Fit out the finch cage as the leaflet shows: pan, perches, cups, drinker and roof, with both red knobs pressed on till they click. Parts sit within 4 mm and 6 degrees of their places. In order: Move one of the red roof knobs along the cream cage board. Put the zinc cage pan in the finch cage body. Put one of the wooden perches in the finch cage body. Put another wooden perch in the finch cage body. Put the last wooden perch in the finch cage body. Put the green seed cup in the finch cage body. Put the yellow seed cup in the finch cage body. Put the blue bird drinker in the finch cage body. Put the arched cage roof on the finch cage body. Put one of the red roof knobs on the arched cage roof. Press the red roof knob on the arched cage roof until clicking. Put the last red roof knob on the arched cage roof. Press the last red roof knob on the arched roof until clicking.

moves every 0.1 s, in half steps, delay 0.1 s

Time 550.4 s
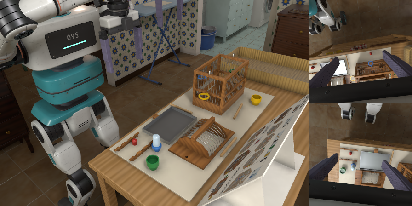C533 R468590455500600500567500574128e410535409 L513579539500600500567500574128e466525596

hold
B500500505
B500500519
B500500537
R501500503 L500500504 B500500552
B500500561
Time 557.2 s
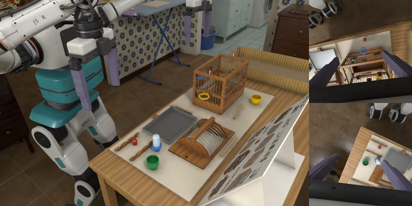C533 R457589402500600500543500590128e392547375 L544596531499600496569503572128e494548586

L504494512507496499500e498486495
L503496508504498500500
hold
L500500500
hold
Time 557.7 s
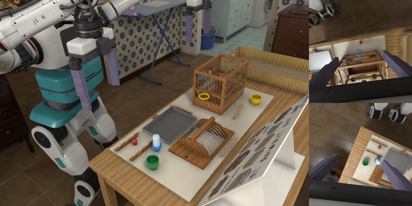C533 R457589402500600500543500590128e392547375 L544595533500600500567500574128e493546585

hold
L500516500500500500460
L500536500500500500460
L500566500500500500460
L500592500
L500608500e505536515
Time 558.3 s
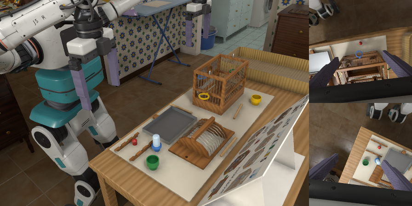C533 R457589402500600500543500590128e392547375 L544608533500600500567500574114e494552588

L502616501500500500460e504534512
L499618502500500500460e504538510
L499616502500498500466e506540507
L500612500e506538502
L501602498499500497500e507536499
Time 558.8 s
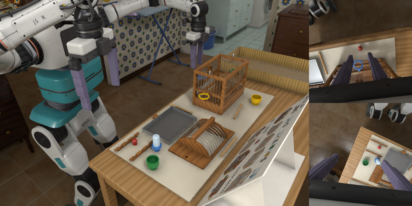C533 R457589402500600500543500590128e392547375 L544637533499600501566500575040e496562589

L500574500e505526498
L500544500
L500520500
hold
hold
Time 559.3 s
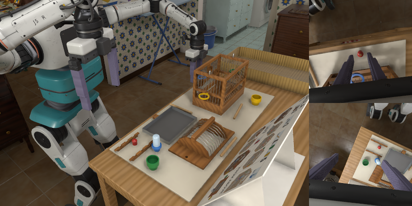C533 R457589402500600500543500590128e392547375 L544652533500600500567500574040e497566589

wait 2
L500506500
L500514500
L501524498
L501534498
L501538498499502502500
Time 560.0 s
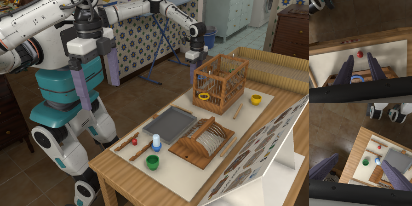C533 R457589402500600500543500590128e392547375 L544655533500600500567500575040e498568588

L500536500
L500526500500500500500
L500518500
L500508500
hold
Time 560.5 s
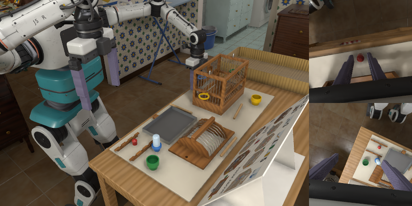C533 R457589402500600500543500590128e392547375 L544663533500600500567500574040e498571586

L500500500500500500460
hold
hold
hold
hold
hold
